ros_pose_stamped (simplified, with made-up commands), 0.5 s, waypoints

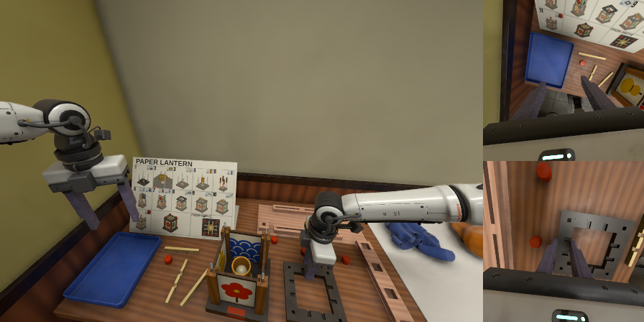R 390 -304 814, -1 0 -100, -91 41 1, 28. L 540 200 1026, 0 0 -100, 0 -100 0, 80. Base. Camera 157 -24 1374, 83 -23 -50, -27 -96 0
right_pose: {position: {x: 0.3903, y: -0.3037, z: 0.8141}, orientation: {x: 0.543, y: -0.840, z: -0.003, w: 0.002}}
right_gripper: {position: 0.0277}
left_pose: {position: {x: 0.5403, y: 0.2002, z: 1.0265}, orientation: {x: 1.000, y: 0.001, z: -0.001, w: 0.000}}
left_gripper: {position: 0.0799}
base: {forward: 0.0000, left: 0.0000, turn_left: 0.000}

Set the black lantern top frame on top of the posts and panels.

right_pose: {position: {x: 0.3904, y: -0.3038, z: 0.8726}, orientation: {x: 0.543, y: -0.840, z: -0.001, w: 0.000}}
right_gripper: {position: 0.0000}
left_pose: {position: {x: 0.5403, y: 0.2000, z: 1.0265}, orientation: {x: 1.000, y: 0.001, z: -0.001, w: 0.000}}
